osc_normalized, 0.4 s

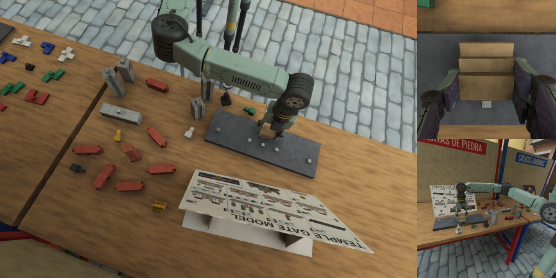R 577 470 61, 0 0 -100, -8 100 0, 53. Base. Camera 959 376 761, -35 -11 -93, -41 91 5

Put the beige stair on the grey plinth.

[0.005, 0.000, -0.054, 0.000, 0.000, 0.000, 0.25, 0.000, 0.000, 0.000]
